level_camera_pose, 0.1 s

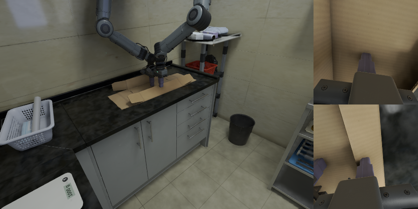R 5 490 1093, 1 100 -1, 60 -1 -80, 0. L -66 523 1194, 0 100 1, 60 1 -80, 0. Base. Camera 1338, -3 51 86, 100 6 0
R501623523501600499560499420000 L484631548500600501560501420000 B500500500

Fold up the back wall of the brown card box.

R501625525500600500560500420000 L484633548500600500560500420000
